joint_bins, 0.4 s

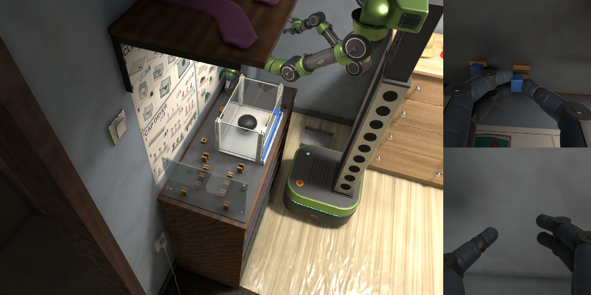R joints 28 -14 133 12 -71 -24, 534 -381 1058, 99 -11 -3, 5 13 99, 46, tips 0 -32 145, 12 31 147, -12 31 146. L joints -22 40 49 -40 -97 -68, 687 66 854, 15 0 -99, 0 100 0, 9, tips 0 13 144, 12 -13 146, -12 -12 146. Torso joints 637. Base. Camera 176 1486 2105, 24 -60 -76, -93 -36 0

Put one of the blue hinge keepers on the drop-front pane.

128 128 128 128 128 128 92 128 128 128 128 128 128 128 128 128 109 127 155 130 116 101 0 128 128 128 128 127 128 128 128 128 128 128 128 128
